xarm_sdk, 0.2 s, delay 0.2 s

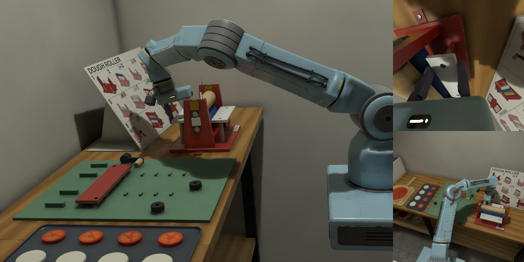R 626 -162 88, -17 0 -98, 98 1 -17, 48. Base. Camera 189 1203 469, 25 -93 -29, -97 -23 -11
arm.set_servo_cartesian([625.6, -162.2, 87.8, -170.0, -0.4, 90.6])
arm.set_gripper_position(562)
base.move(0.0, 0.0, 0.0)

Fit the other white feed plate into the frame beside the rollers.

arm.set_servo_cartesian([625.9, -162.1, 83.6, -170.0, -0.3, 90.6])
arm.set_gripper_position(742)
base.move(0.0, 0.2, 0.0)
